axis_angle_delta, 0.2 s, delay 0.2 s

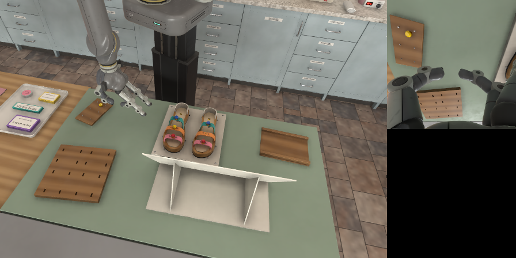R 389 38 110, 0 0 -100, -28 96 0, 28, tips 0 -27 158, 30 125 156, 0 25 160, -30 124 157. Base. Camera 919 665 847, -59 -30 -75, -51 86 6

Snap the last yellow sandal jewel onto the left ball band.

position: -1.3 -7.9 -1.3; rotation: -0.52 -0.38 -0.76 0.7; gripper: 2.8; thumb: 0.0 0.0 0.0; index: 0.0 0.0 -0.1; middle: 0.0 0.0 0.0; ring: 0.0 0.0 0.0
base: 0.0 0.0 0.0
